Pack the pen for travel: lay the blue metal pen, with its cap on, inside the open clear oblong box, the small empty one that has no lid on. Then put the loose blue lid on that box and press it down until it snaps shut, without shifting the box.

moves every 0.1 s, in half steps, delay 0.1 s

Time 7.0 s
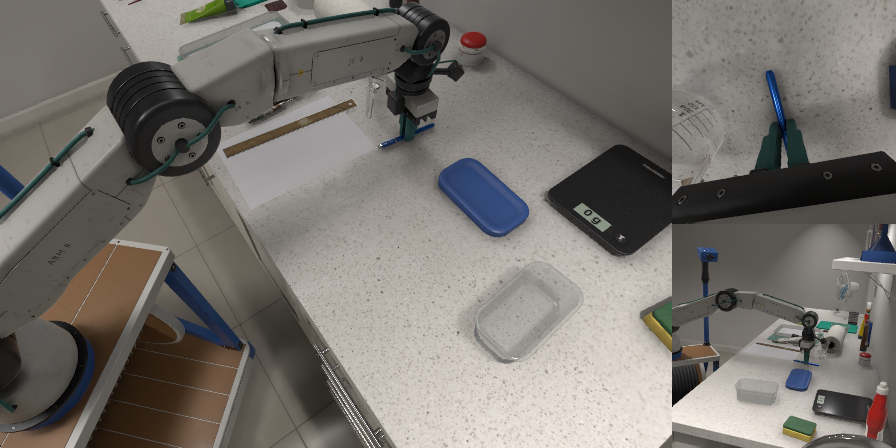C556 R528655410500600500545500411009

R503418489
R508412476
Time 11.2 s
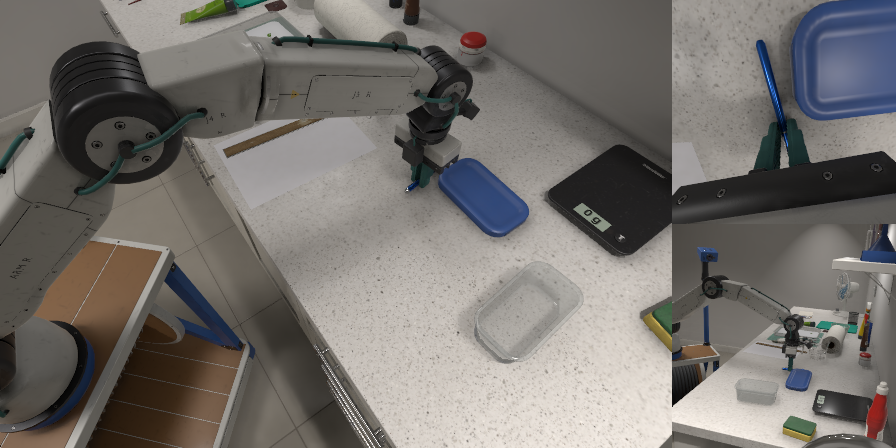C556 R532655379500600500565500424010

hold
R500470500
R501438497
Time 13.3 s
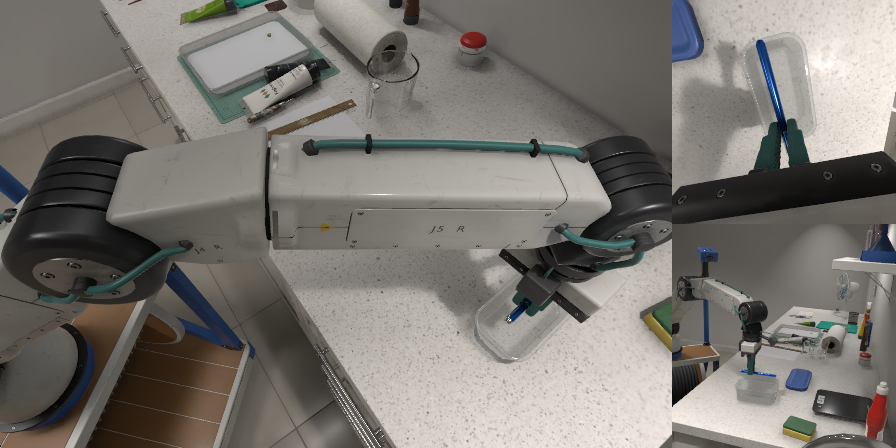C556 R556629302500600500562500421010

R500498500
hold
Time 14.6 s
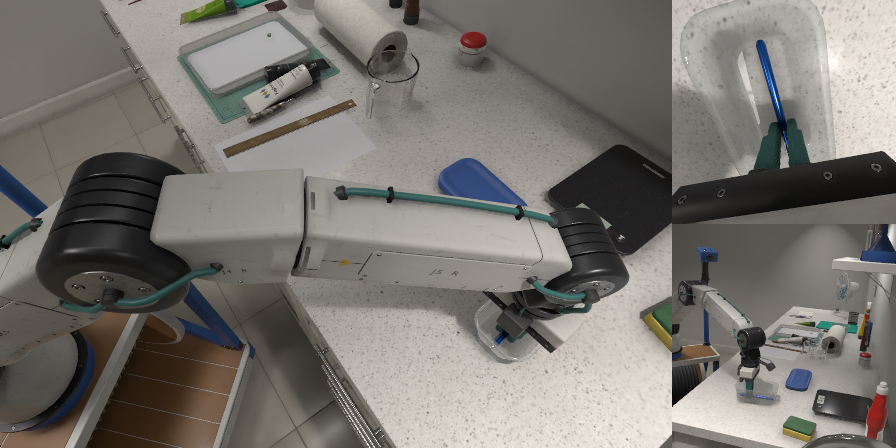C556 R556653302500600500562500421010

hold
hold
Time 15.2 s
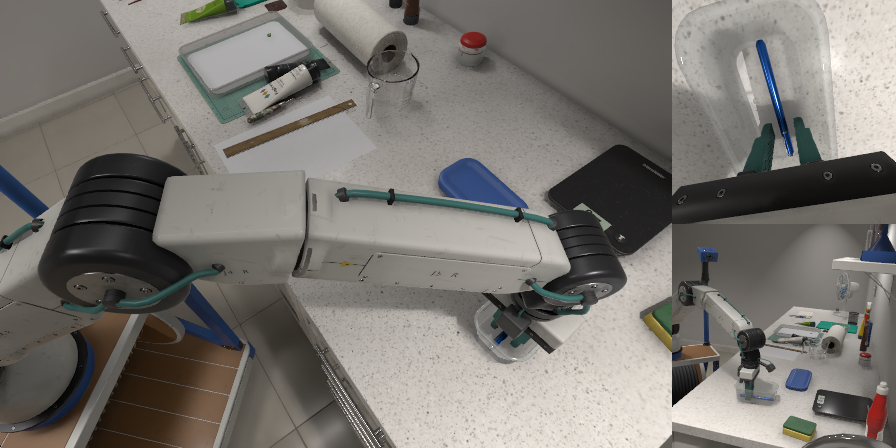C556 R556654302500600500562500421026

R500440500
R498414501
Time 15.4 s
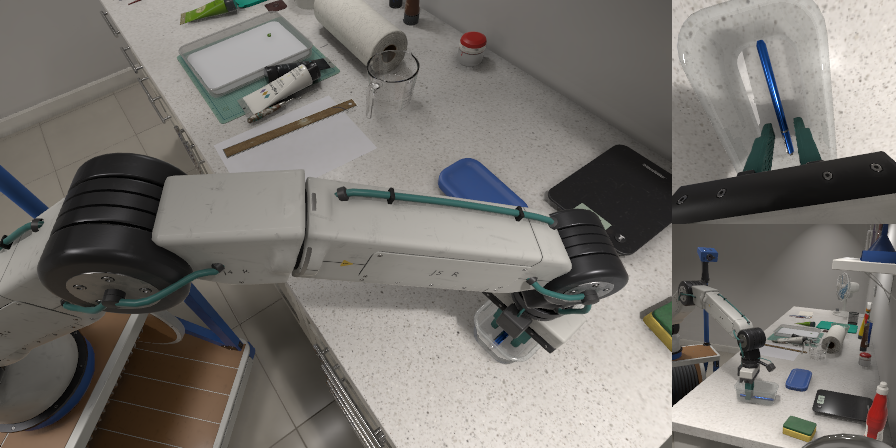C556 R556652302500600500562500421026

R499408507500496500540
R499416525500484500540
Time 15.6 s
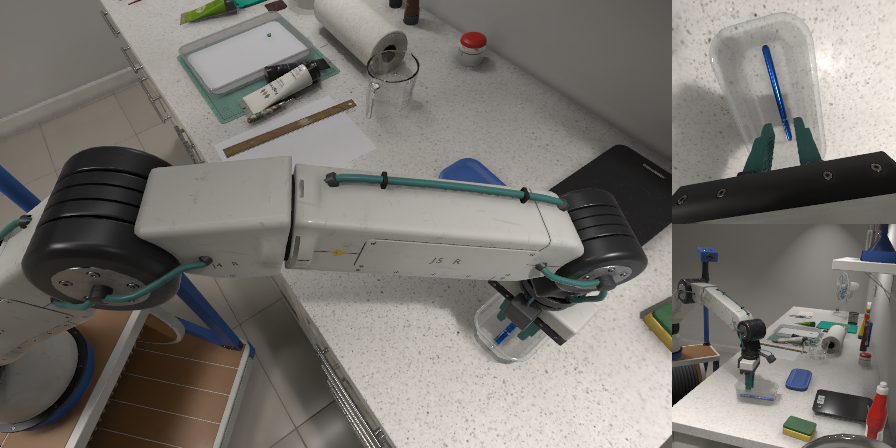C556 R556643302500600500562500421026

R502444544500472500540
R504470552500466500540
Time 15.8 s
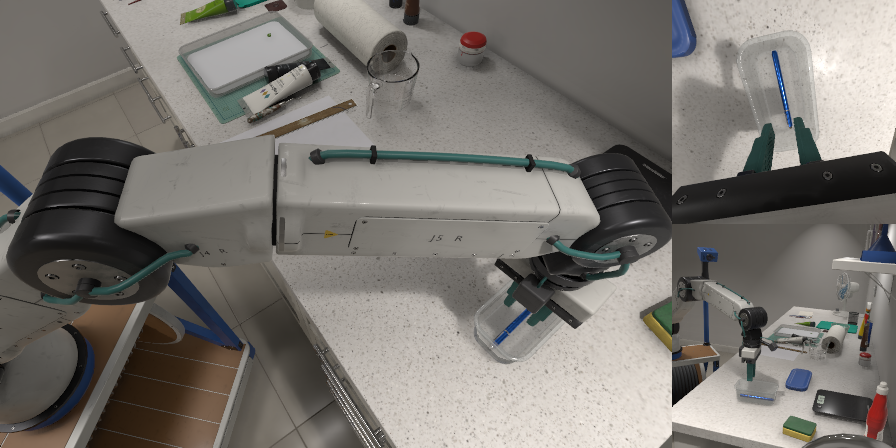C556 R556633304500600500566500425031

R502488553501464502540
R501500555501464502540
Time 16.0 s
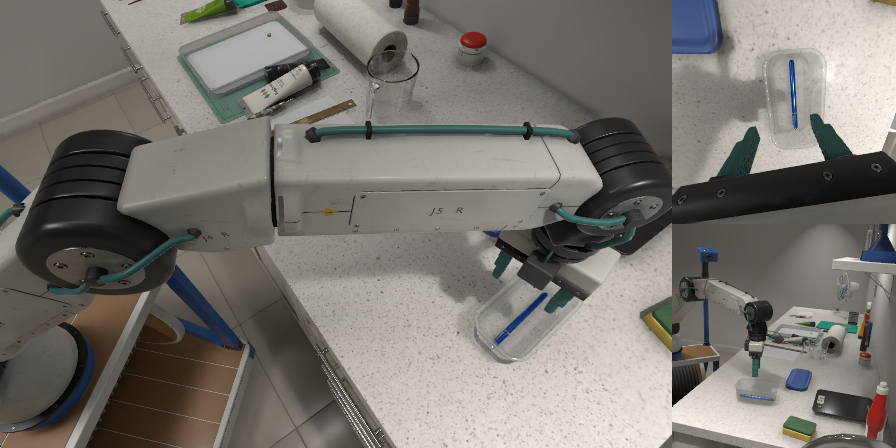C556 R556629310500600500575499434066

R501502554500464500540
R503502555500464500540
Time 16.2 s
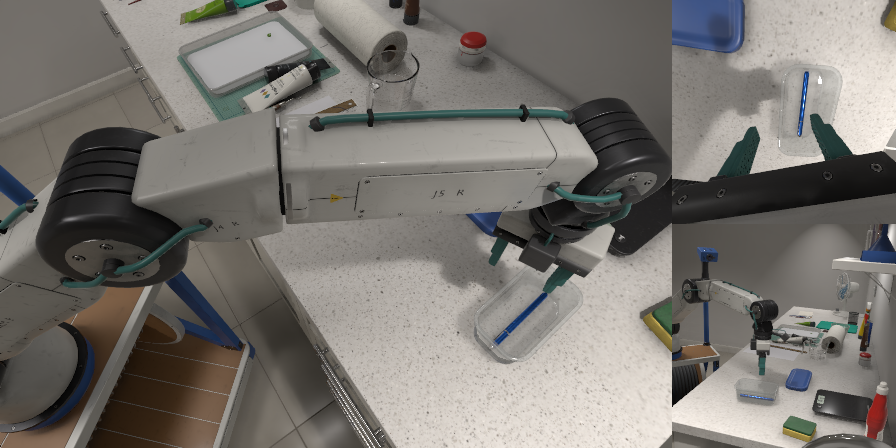C556 R556629316500600500584500445066

R503502555500464500526
R501504555500464500500
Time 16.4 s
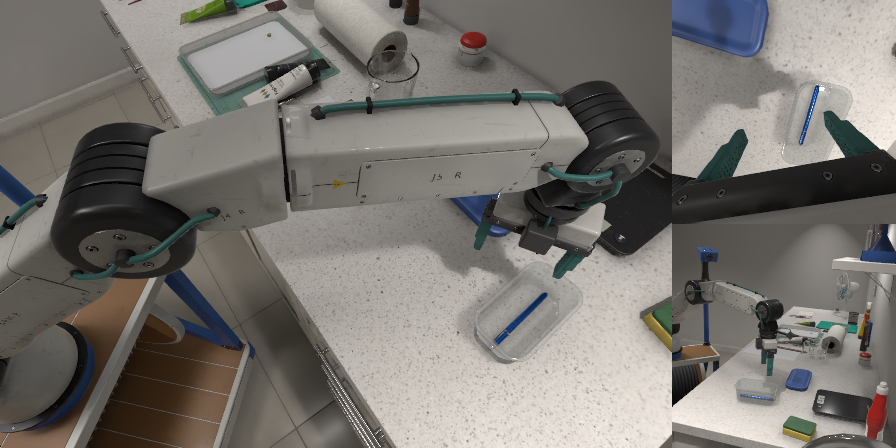C556 R557629322500600500591500458106

R501500554500464500500
R503502555500464500500
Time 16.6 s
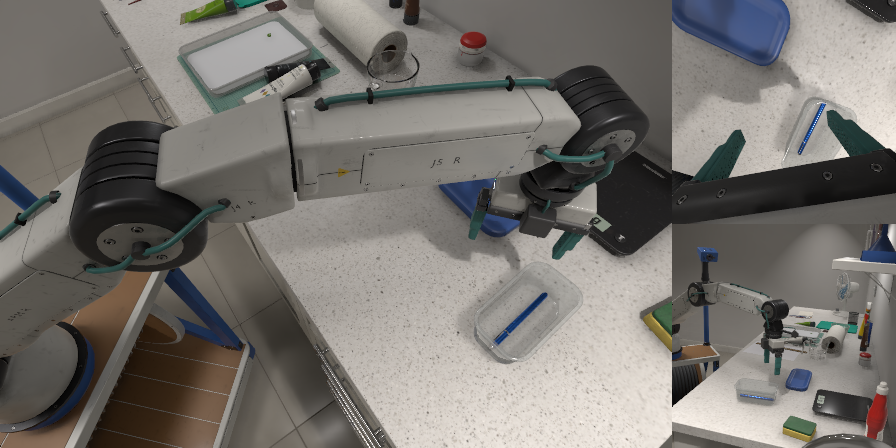C556 R557629328500600500596500471106

R502502553502464499500
R502502553502464499500
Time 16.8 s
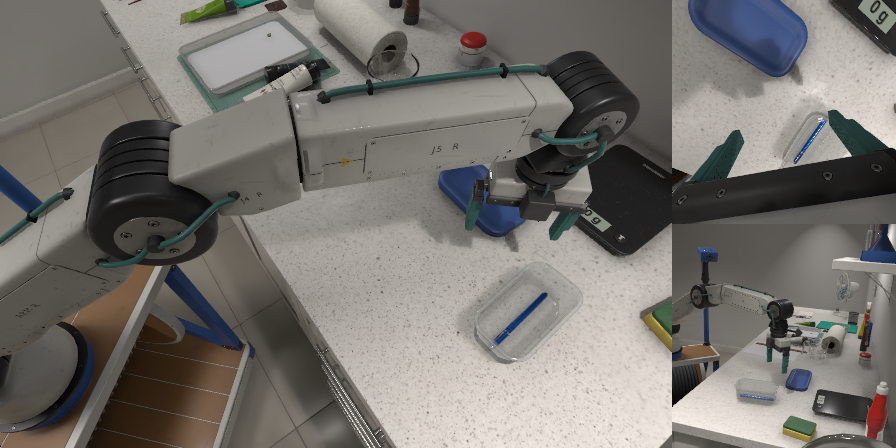C556 R557629334500600500599500485110

R502502553500464500500
R501502555500464500500
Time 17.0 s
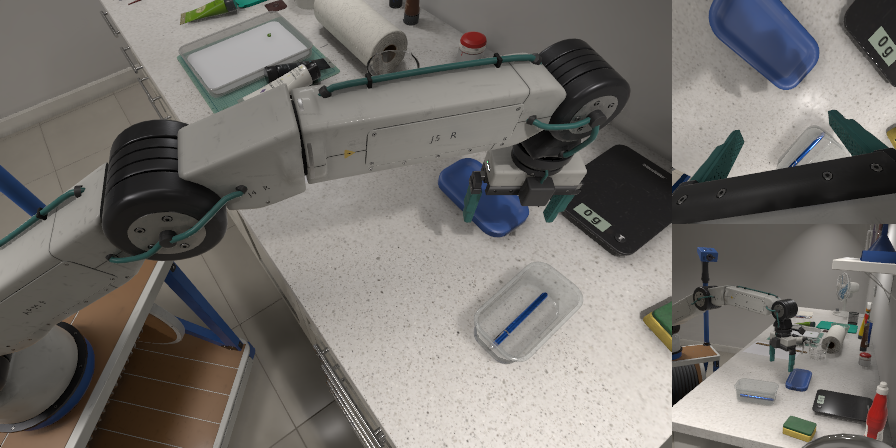C556 R558630340500600500600500499110

R501502555500466500500
R498502553500466500500
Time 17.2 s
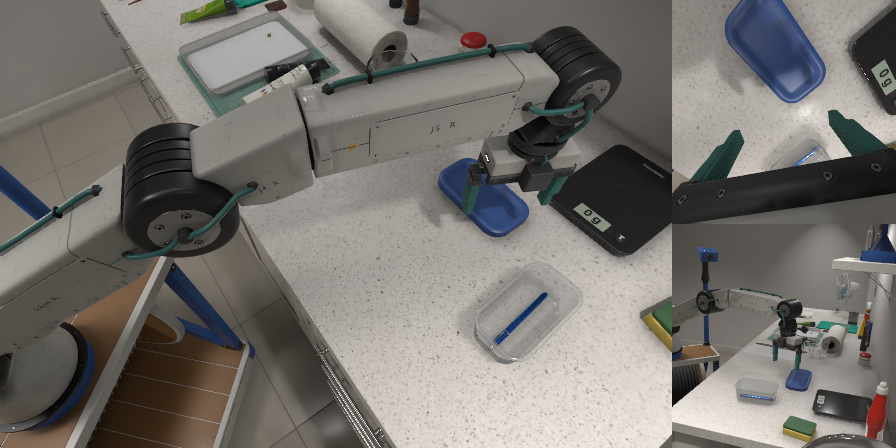C556 R558630346500600500599500513110

R492504549500464500500
R486502548500464500500
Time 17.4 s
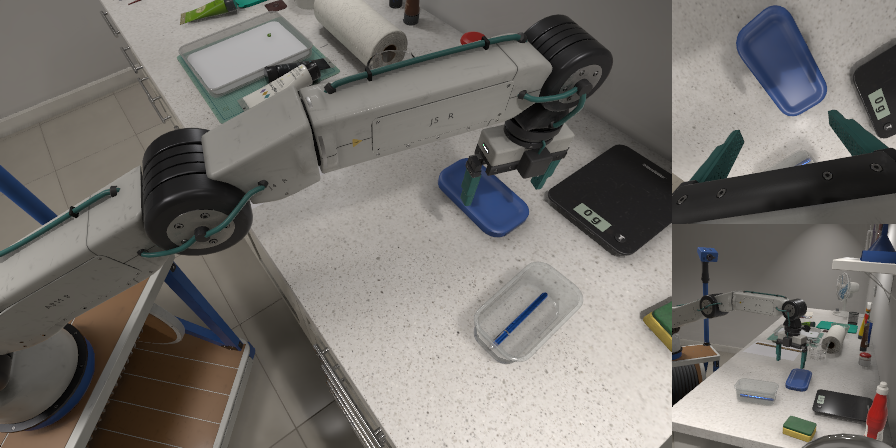C556 R558630352500600500597500526110

R484502548500464500500
R486502539500470500500
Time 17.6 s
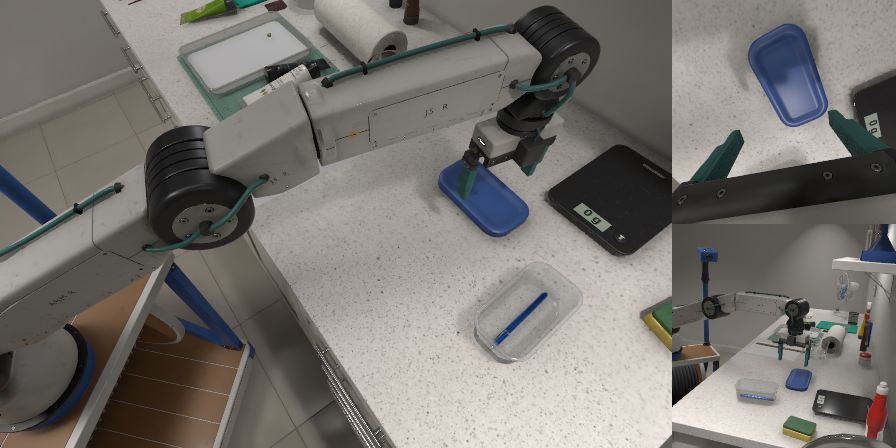C556 R557630358500600500592500540110

R489502531500478500500
R495500516500488500500
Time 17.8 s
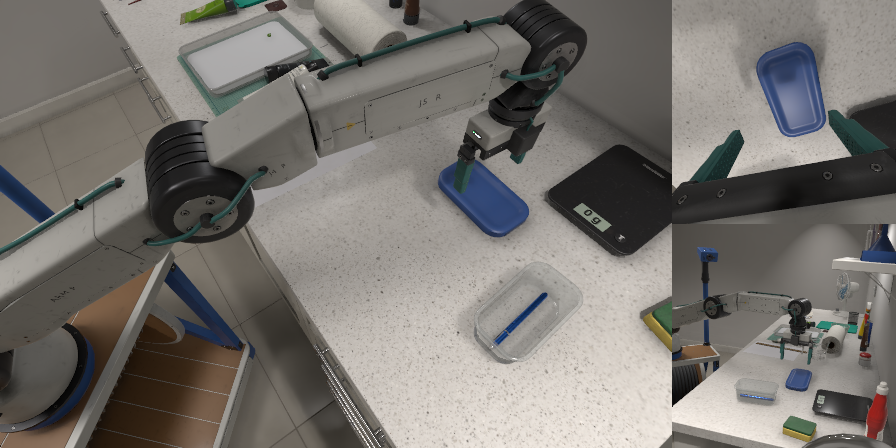C556 R555631362500600500586500551110

hold
hold
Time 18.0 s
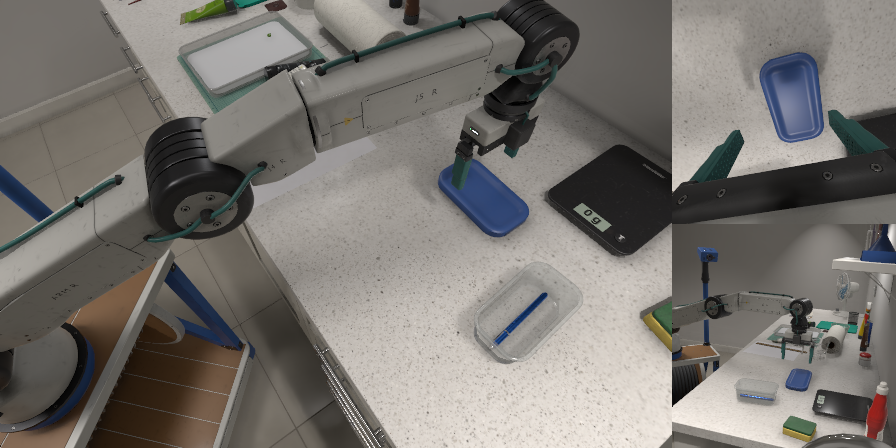C556 R554631364500600499584500555110

hold
R506520504506500504500
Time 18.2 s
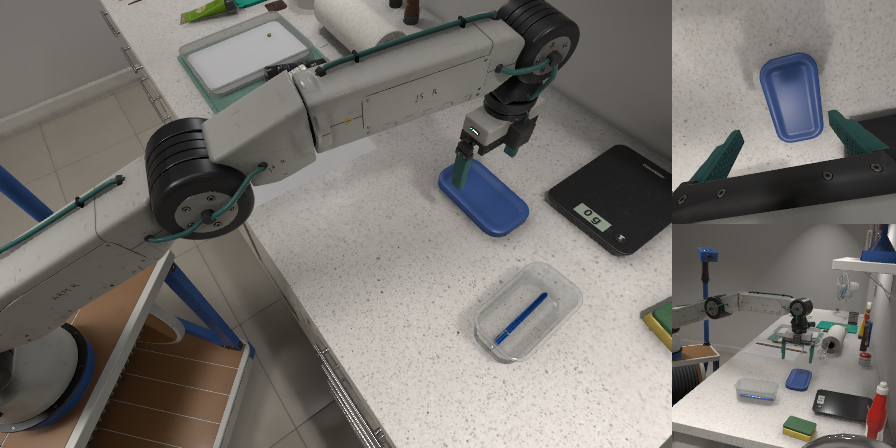C556 R554631364500600500583500555110

R515544508510500506500
R520570508507500505500
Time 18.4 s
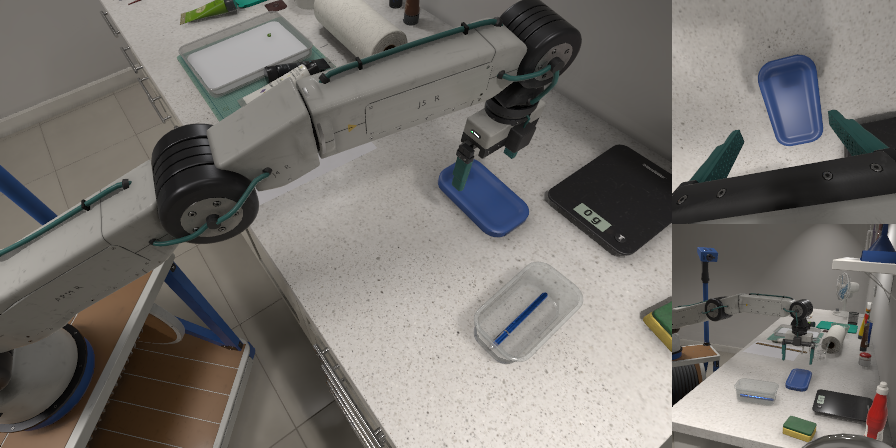C556 R555634365499600503583500555110

R515580508504500503500
R511572503
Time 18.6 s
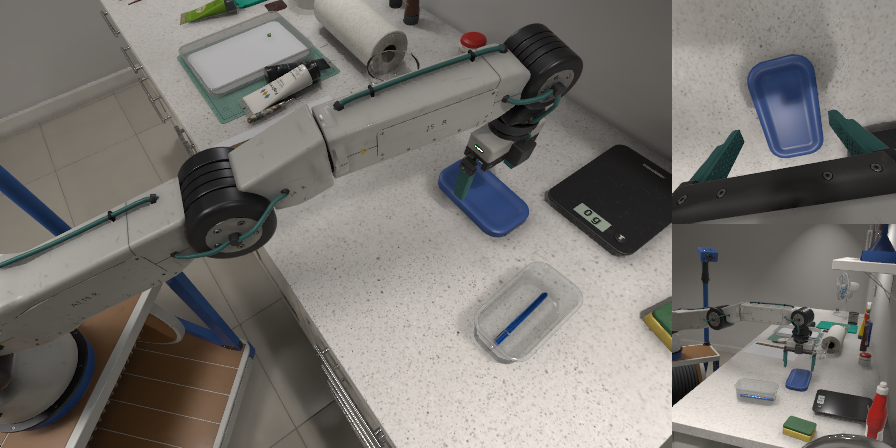C556 R557642366497600505583500555110

R508554503
R505536502
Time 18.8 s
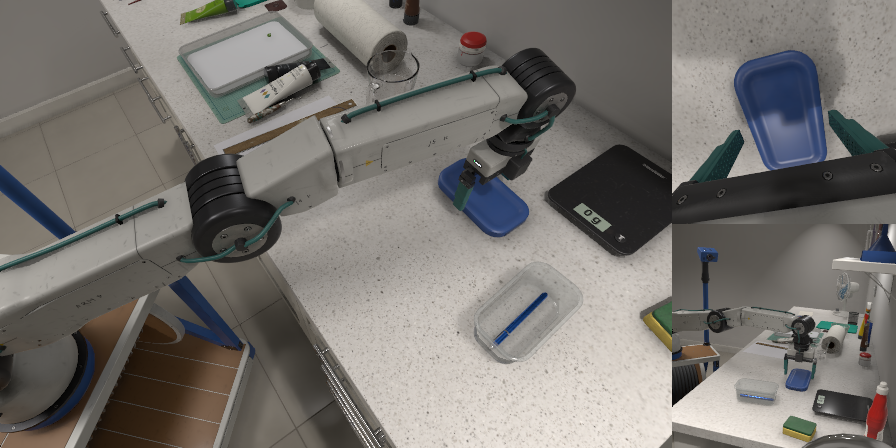C556 R558649366496600505583500555110

R500526500
R500510500
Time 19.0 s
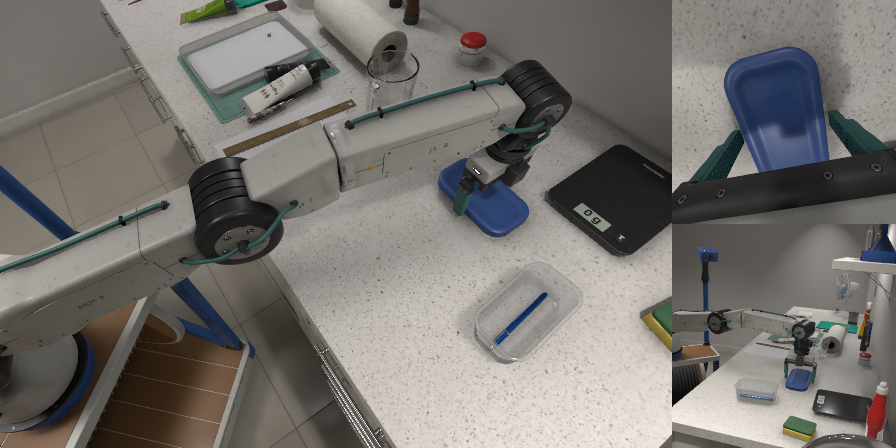C556 R559654366496600505583500555110

R500502500
hold
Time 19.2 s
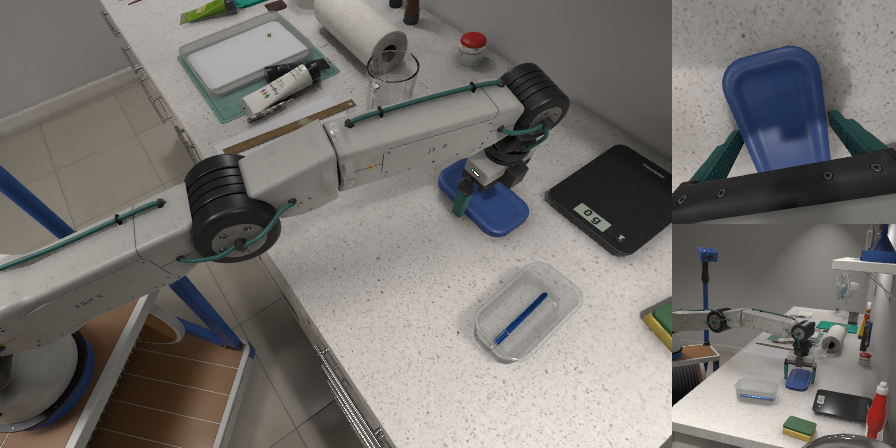C556 R559654366497600505583500555110

R500496500500500500470
R500500500
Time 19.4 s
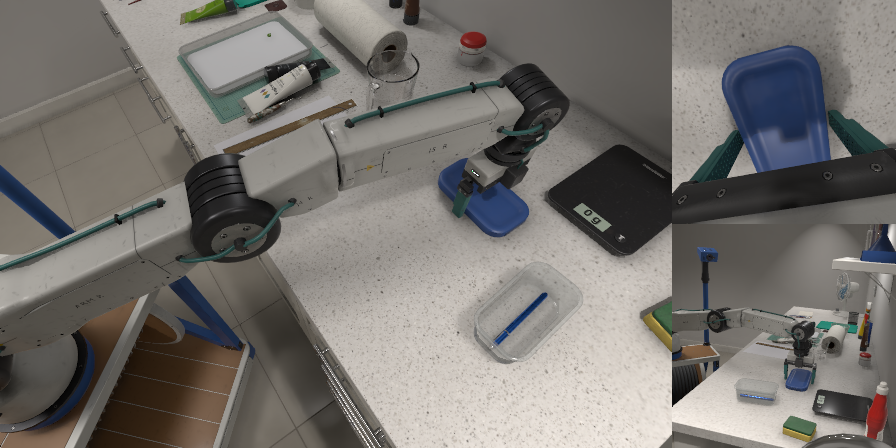C556 R559654366497600505583500555110

hold
hold
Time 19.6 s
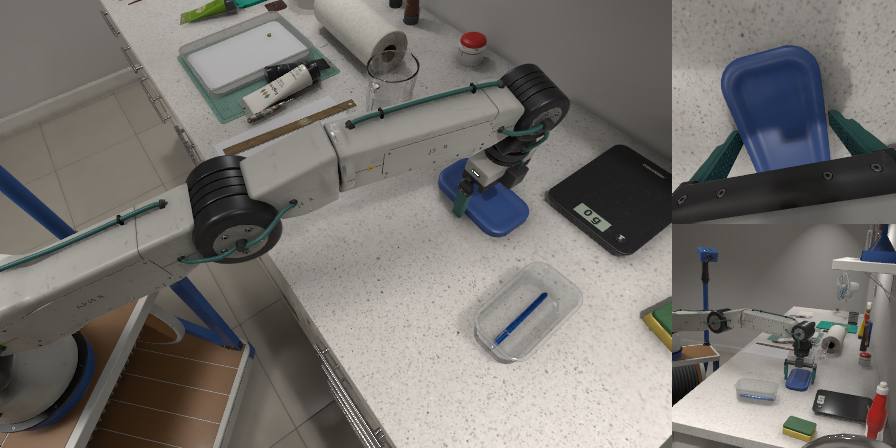C556 R559654366496600505583500555110

hold
hold
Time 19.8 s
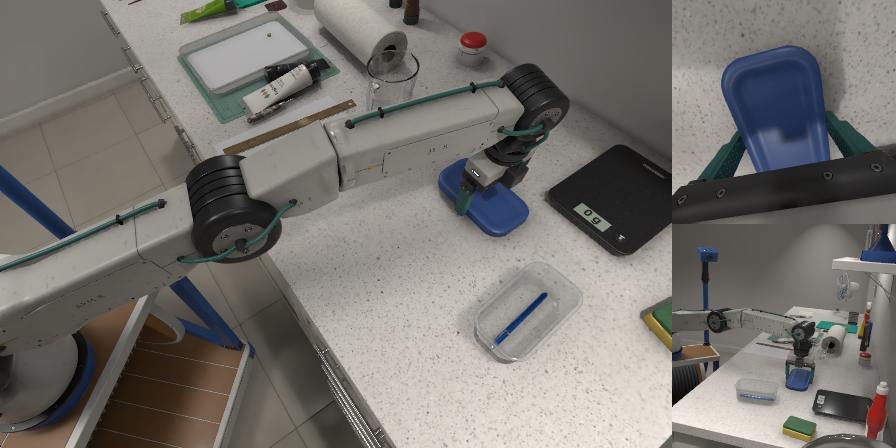C556 R559654366496600505583500555097

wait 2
R497474499
R496444497
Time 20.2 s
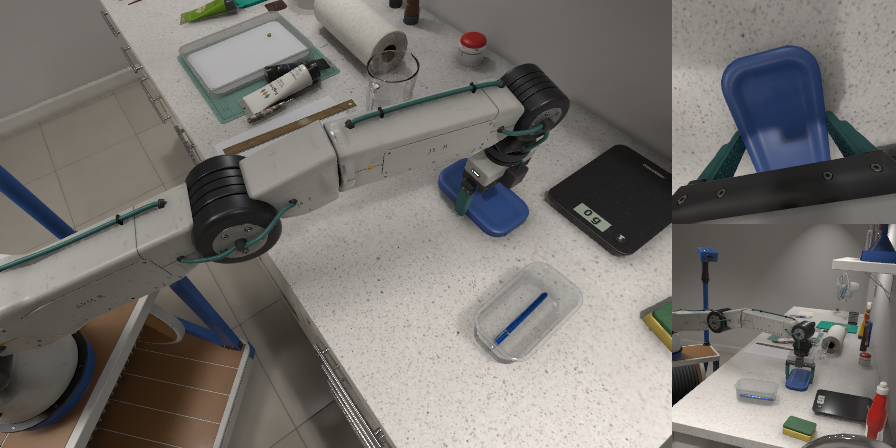C556 R559654366496600505583500555097

R491420491500504500500
R490416480500510500500
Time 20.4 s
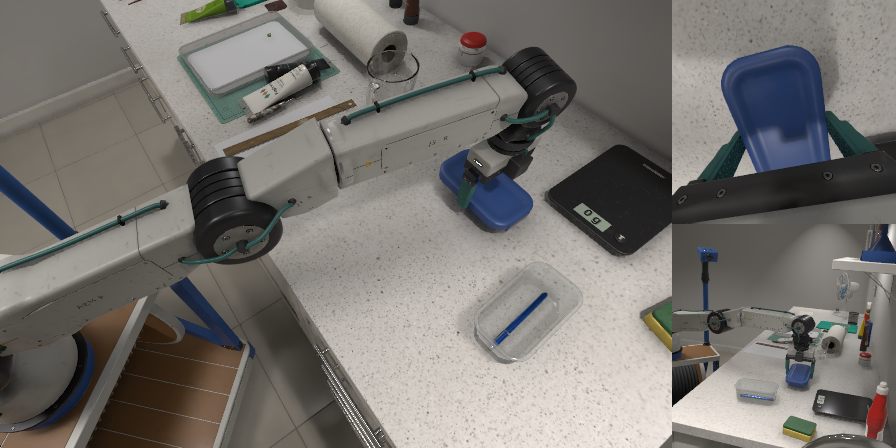C556 R558646366497600505584500555097

R497426468500522500500
R508460458500532500500
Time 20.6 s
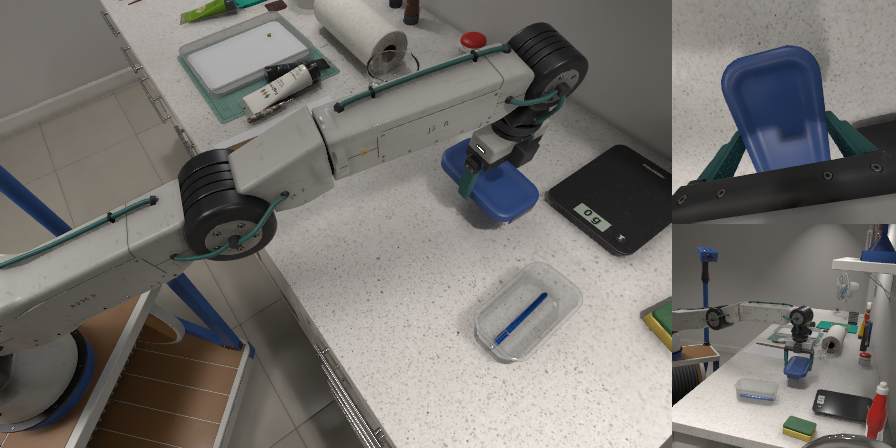C556 R557636363497600505586500550097

R510484454498534501500
R509488453497534499500
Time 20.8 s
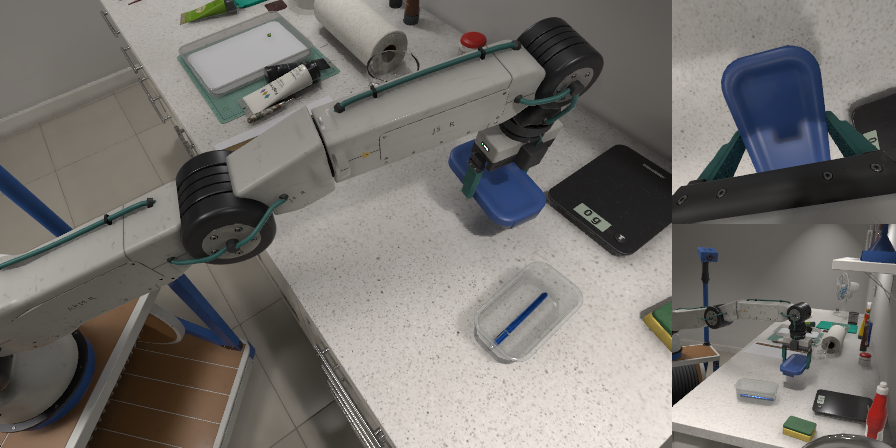C556 R558633358498600505592500538097

R509502453497536499500
R503496449499536498500
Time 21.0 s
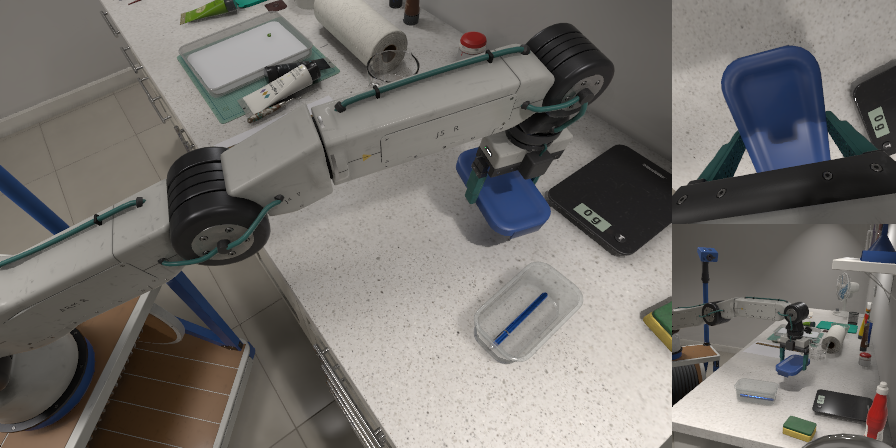C556 R559633353498600505597500526097

R503502449499534498500
R502500452497534499500
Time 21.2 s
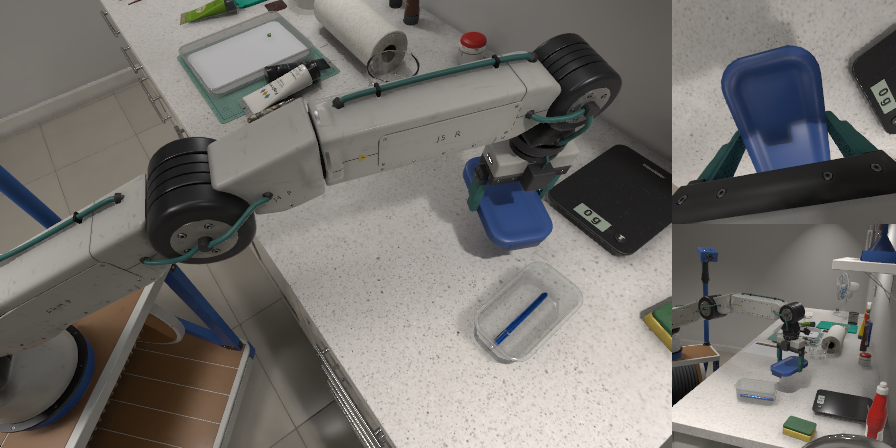C556 R560633347499600504599500512097

R502500452498536501500
R501500450500536500500
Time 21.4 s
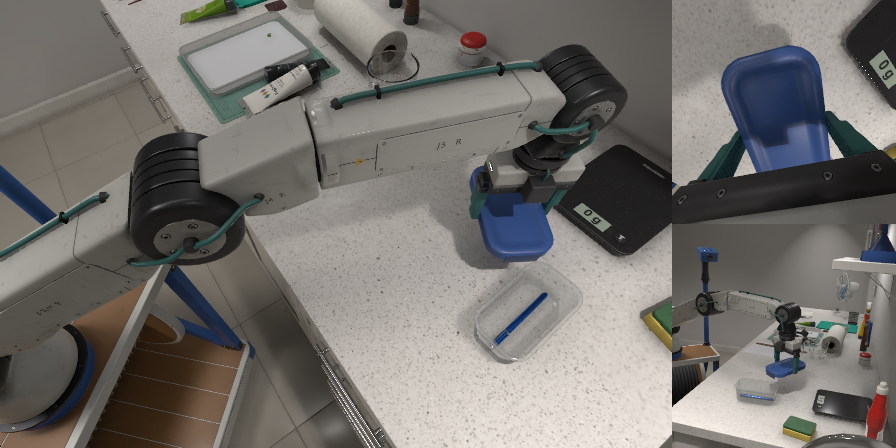C556 R560633344500600504600500502097

R501500450497534499500
R503502449498534501500
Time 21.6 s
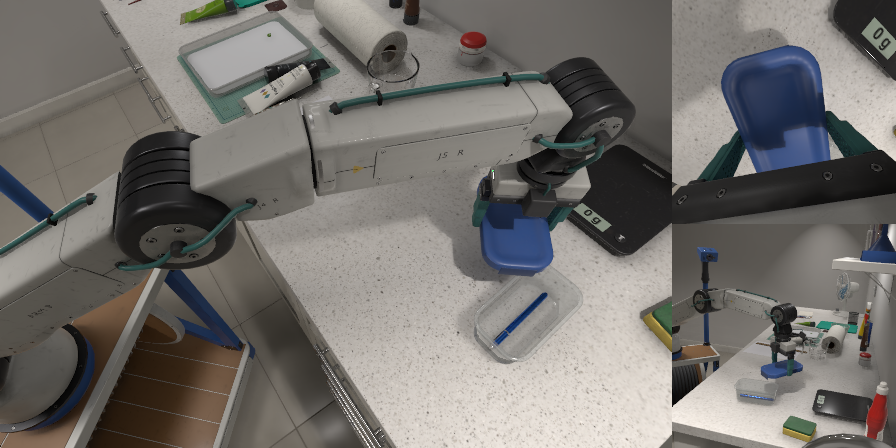C556 R560633336501600503599500484097

R504502451498534501500
R503502449498534501500
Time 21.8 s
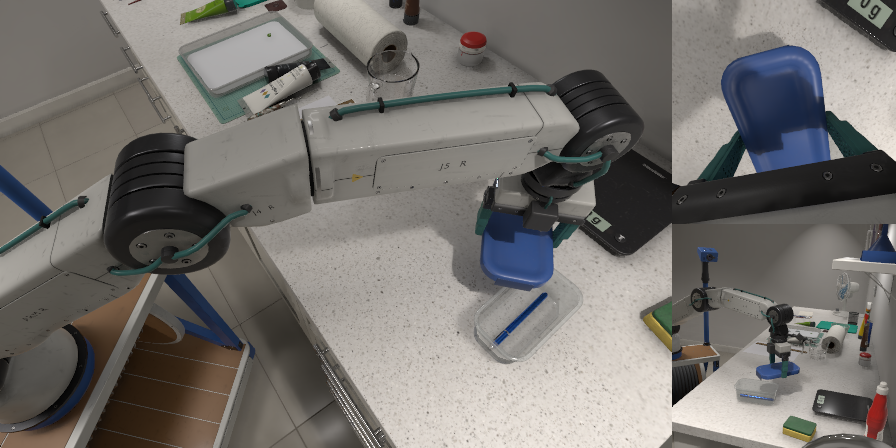C556 R560634331501600503596500471097

R500500453498534501500
R501500450498536501500
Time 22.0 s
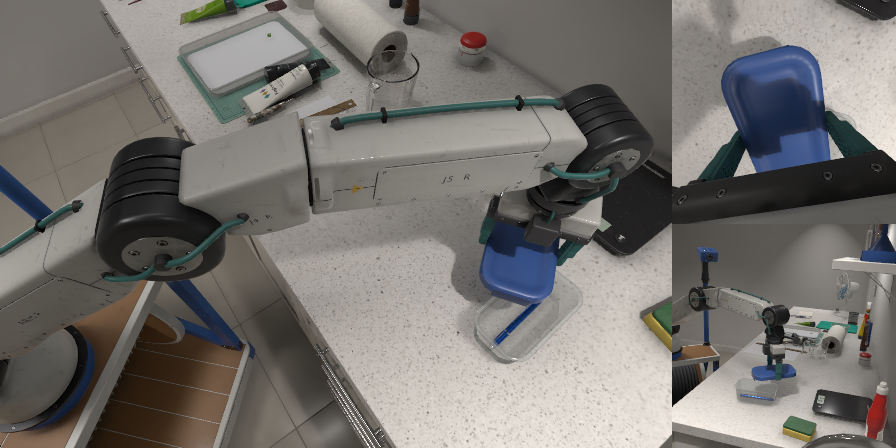C556 R561634325501600502591500459097

R501500450498536501500
R502502452498534501500
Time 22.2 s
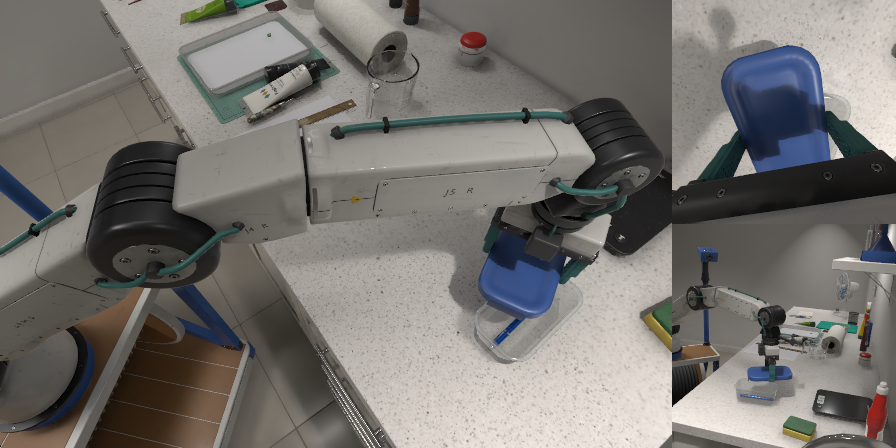C556 R561634320500600501584500446097

R502502452498534501500
R502502452498534501500
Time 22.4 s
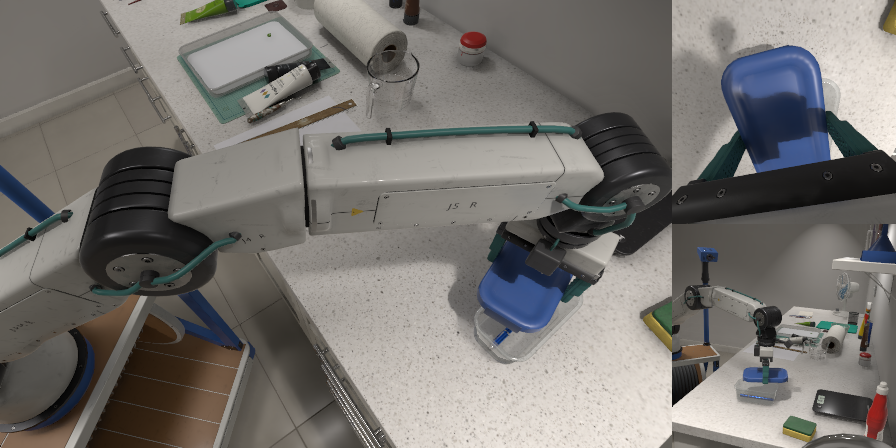C556 R561634314500600501577500436097

R501500459500530500500
R501500468500522500500
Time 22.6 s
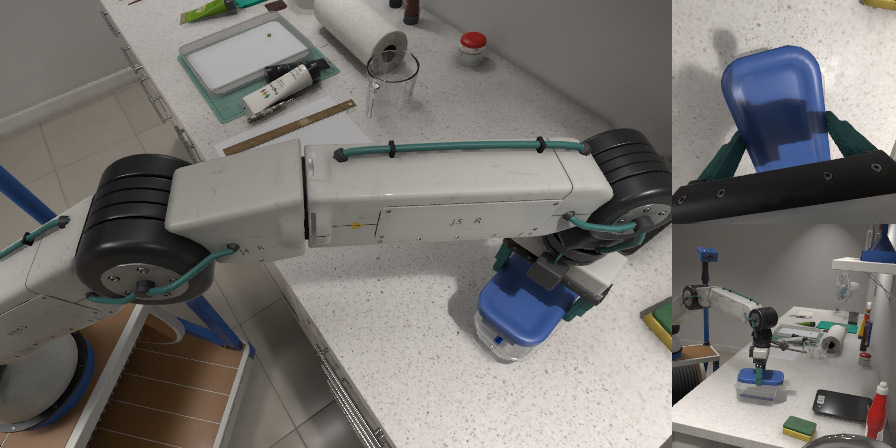C556 R561634309500600500568500426097

R501500484498512501500
R500500496
